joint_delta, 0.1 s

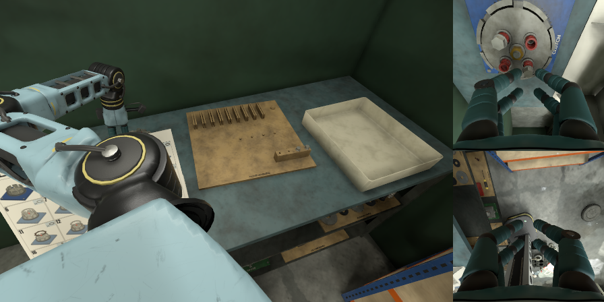R joints 94 64 -83 113 -84 99 -23, 434 -259 274, 0 0 -100, -30 -96 0, 15, tips 19 -16 131, 19 15 131, -19 16 131, -19 -16 131. L joints 93 132 -106 85 -99 84 -143, 52 690 121, -19 0 -98, -14 -99 3, 20, tips 19 18 131, 19 -18 131, -19 -17 131, -19 17 131. Torso joints 742. Base. Head 58 49. Camera 92 68 639, 34 56 -75, 85 -52 0

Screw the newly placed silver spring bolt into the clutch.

R501500501499501502500500t500500500i500500500r500500500 L530489498452546548826501t500500500i500500500m500499500r500501501 T499 B500500500 E499500
